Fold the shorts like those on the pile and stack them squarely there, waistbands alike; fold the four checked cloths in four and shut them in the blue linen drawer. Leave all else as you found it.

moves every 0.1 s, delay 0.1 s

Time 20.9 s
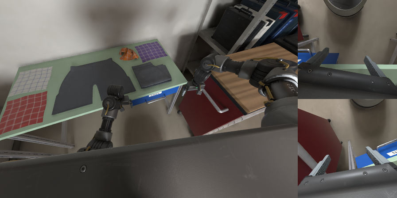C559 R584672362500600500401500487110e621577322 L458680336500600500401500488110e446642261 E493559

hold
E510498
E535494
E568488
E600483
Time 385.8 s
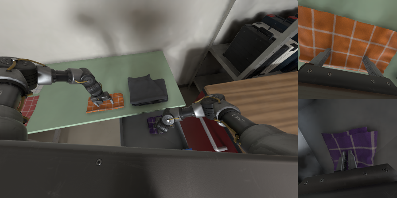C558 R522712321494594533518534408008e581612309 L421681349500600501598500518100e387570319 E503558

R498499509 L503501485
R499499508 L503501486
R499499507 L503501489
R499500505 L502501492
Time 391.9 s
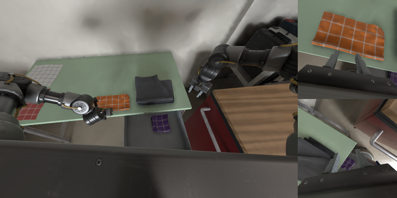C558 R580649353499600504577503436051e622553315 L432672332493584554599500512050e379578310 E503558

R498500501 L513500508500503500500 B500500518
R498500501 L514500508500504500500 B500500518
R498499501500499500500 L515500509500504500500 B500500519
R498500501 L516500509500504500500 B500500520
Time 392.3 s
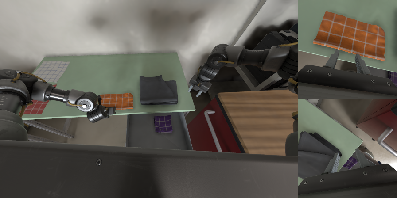C558 R580649354499600504577503436051e622553315 L437672336496584554600500508050e383579313 E503558

R498500501 L517499509500504500500 B500500520
R498500501 L517499509500504500500 B500500521
R498499501 L518500509500504500500e515500511 B500500522
R498499501 L518500509500504500500e515499511 B500500522
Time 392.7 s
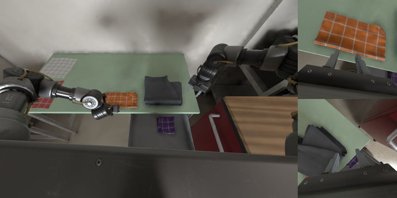C558 R579649354499600504577503436051e621553316 L444672339499584554600500502050e388579317 E503558

L520500508500505500500e515500510 B500500522
R499500501 L521500508500505500500e514501509 B500500523
R499500501500499500500 L521500509500505500500e514500509 B500500524
R498500500 L521499509500505500500e515499509 B500500524
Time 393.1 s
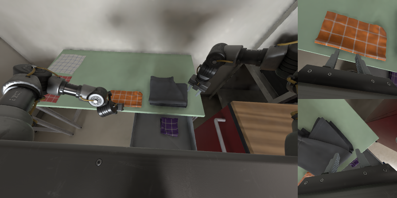C558 R578649355499600504577503437051e619553317 L452672343502584554600500495050e394579321 E503558

R499500500 L521499509500505500500e515499509 B500500525
R499500500 L523499508500505500500 B500500525
R499500501 L523500507500505500500 B500500525
L524500507500506500500 B500500525
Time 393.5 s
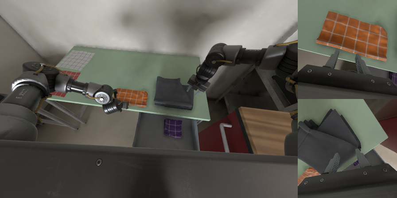C558 R578649355499600504578503437051e620553316 L460671346506584554599500489050e400579324 E503558

L524500507500506500500 B500500526
L524500507500506499500 B500500526
L524499506500505499500 B500500525
L525499506500505500500 B500500525
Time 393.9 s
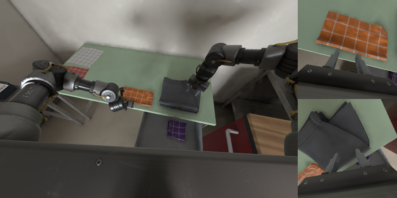C558 R578649355499600504578503437051e619553316 L469672349510584553598500481050e406580327 E503558

R501500499 L526500505500506500500 B500500525
L525500505500506500500e521497507 B500500525
L524500504500505500500e519499506 B500500524
L525499504500505500500e519499506 B500500525
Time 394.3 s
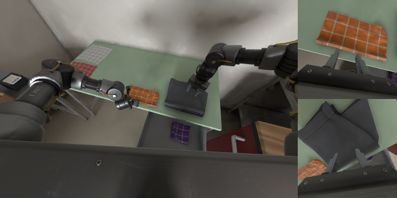C558 R578649355499600504578503437051e620553316 L479672351514584552597500474050e414580329 E503558

L525500503500506500500 B500500525
L524500503500506500500 B500500524
L524500502500505500500 B500500523
R501500499 L524499502500505500500 B500500523
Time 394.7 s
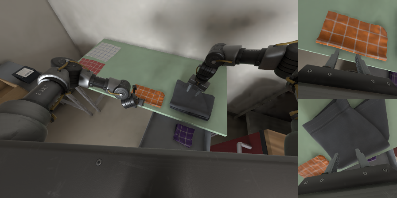C558 R578649355499600504578503437051e620553316 L489672353518584551594500467050e421580331 E503558

L524499501500505500500 B500500523
L523499501500505500500 B500500523
R501499500 L523500500500505499500 B500500522
R501499499 L522500500500505499500 B500500521
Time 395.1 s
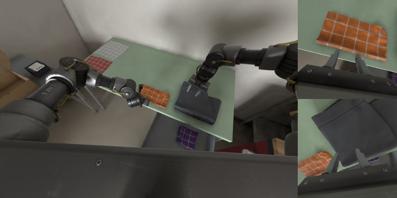C558 R578649354499600504578503437051e619553317 L499671354521584549592500460050e429581332 E503558

R502500499500501500500 L522500500500505500500 B500500520
R502500499 L522499500500505500500 B500500519
R502500499 L521500499500505500500 B500500519
L520500499500504500500 B500500519
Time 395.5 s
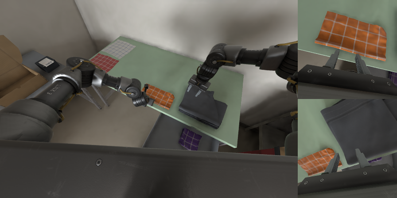C558 R579649354499600504577503437051e621553316 L507671354525584548589500455050e434581333 E503558

R501500499 L518500499500504500500e516498501 B500500518
R501500499 L518499498500504500500 B500500516
R502500498500501500500 L517499498500504500500 B500500515
R503500498 L518500498500504500500 B500500515
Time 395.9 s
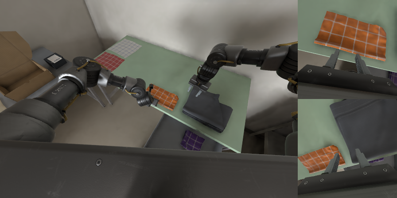C558 R579649354499600504577503436051e621553315 L514672353527584547586500450050e440581333 E503558

L516500498500503500500 B500500514
R502500499 L514500498500503500500 B500500512
R502499498 L513500498500503500500 B500500511
R502499498 L513500498500503500500 B500500511
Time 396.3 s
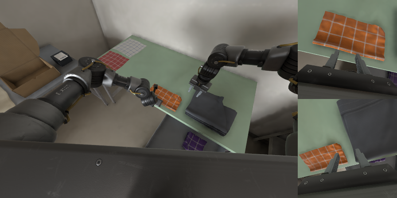C558 R580649353499600504577503436051e622553315 L521671353529584545584500446050e445581333 E503558

R502500499500501500500 L512499497500503500500 B500500510
R502500499 L510499498 B500500508
R503500498 L510500499500502500500 B500500507
L509500499500502500500 B500500507
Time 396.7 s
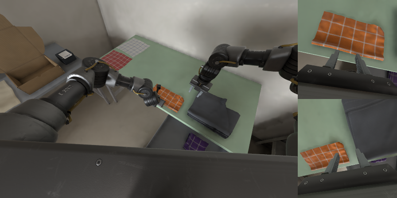C558 R581649353499600503576503435051e623553314 L525671352531584544582500442050e449581332 E503558

R502500498 L507500498 B500500506
R502500498500501500500 L506500498500501499500 B500500504
R503500498 L506500499500502499500 B500500503
R503500498 L505500499
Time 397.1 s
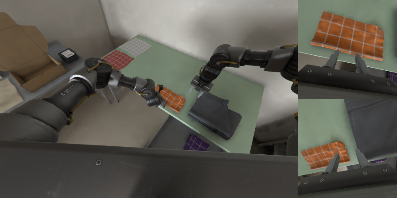C558 R582649352499600504576503435051e624553314 L529671351532584543581500441050e451581332 E503558

R502500498 L504499499
R502500498500501500500 L503500499
R502499498
L501500499
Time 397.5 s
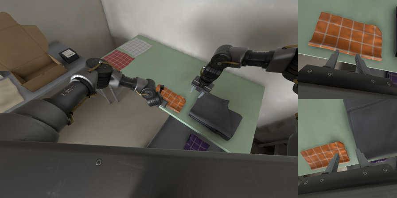C558 R583649351499600504575503434051e625553313 L530672351533584543580500440050e452582332 E503558

hold
R500500500
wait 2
R494501504
R489503509
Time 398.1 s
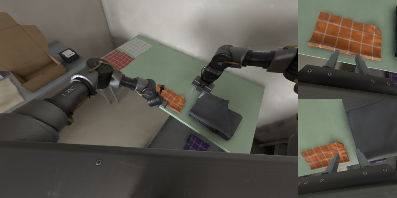C558 R583649351499600504575503434051e624553313 L531671351533584543580499440050e452582332 E503558

R484505513499499500500
R482506515 L500500501
R480508517499499499500
R479509517499499499500 L501501501
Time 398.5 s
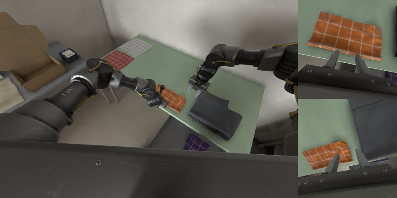C558 R578651356499600502575503434051e619554317 L531671351533584543580500440050e452582332 E503558

R478511517 L501501501500501500500
R478512518499499500500
R477514518499499500500 L500501501
R476515518499499499500 L500501501501500500500
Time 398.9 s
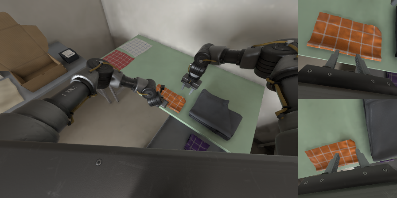C558 R569655364499600500576501435051e604559324 L531672351533584543579499439050e452582332 E503558

R476516517500499499500 L501502501
R475517517500498500500 L501502502
R476519516500498500500 L501503502
R476520516501498500500 L502503502
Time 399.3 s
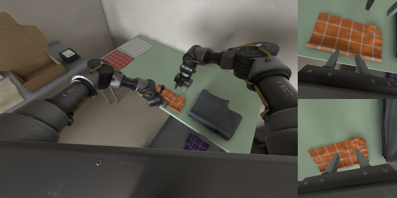C558 R560661370500600499577500437051e593563327 L531673352533584543579500439050e453582331 E503558

R479521513 L502504502
R484521509501499500500 L502505502
R489521505500499500500 L502506502
R493521503 L503506503
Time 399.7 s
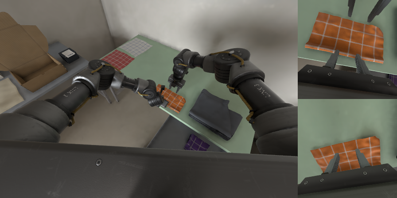C558 R552670375500600500579500438051e577572328 L532675353533584543579500439050e454584331 E503558

R496521502 L503507503
R497519501 L503507503
R498511501
L500501501
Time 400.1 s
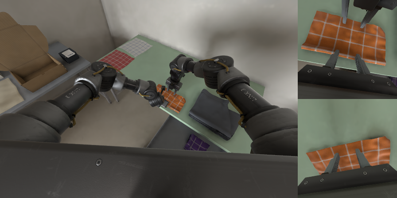C558 R550677376500600499579500439051e571577327 L533677354533584543579500439050e455585330 E503558

R500500500
hold
hold
hold
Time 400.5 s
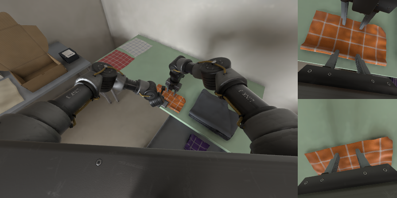C558 R550679376500600500579500439051e571578327 L533677354533584543579500439050e455585330 E503558

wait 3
R499501500 L501500501
R499502501 L501502501
R499503500 L501503501
R500504500 L501503501
R500504500 L501502502
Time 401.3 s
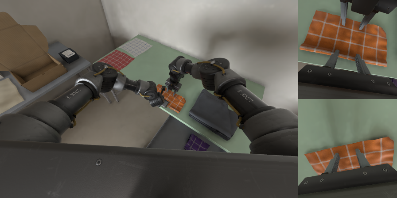C558 R549679376500600500579500439051e570579327 L533678355533584543579500439050e456586330 E503558

R500504500 L501503501
R500504500 L501503501
R500504500
L501502501
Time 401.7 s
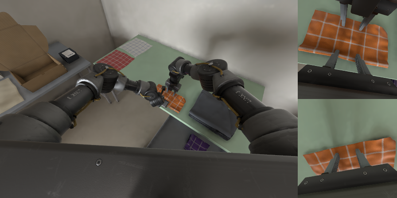C558 R549681376500600500579500439051e569580327 L534679355533584543579500439050e456586330 E503558

hold
L501503502
L501502502
L501503502
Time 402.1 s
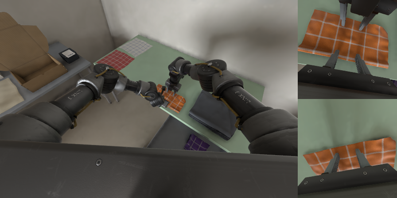C558 R550681377500600500579500439051e568580327 L534680356533584543579500439050e457587330 E503558

hold
hold
R500503500
hold
R500503500500500500494 L500503501499500500494
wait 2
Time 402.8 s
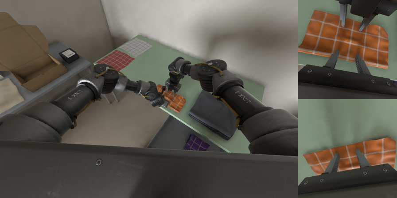C558 R550681377500600500579500439048e569580327 L534680356534584543579500439047e457587330 E503558

hold
R500504500500500500495 L500503500500500500495
hold
R500503499
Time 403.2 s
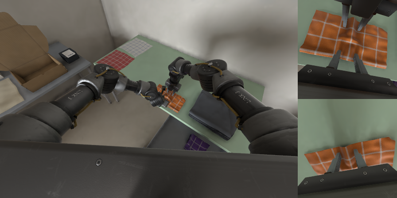C558 R549681377500600500579500439040e569580327 L534680356533584544579500439040e457587330 E503558

hold
R501503500500500500495 L501503500499500501495
hold
R501504500500500500494 L500503500500500500495
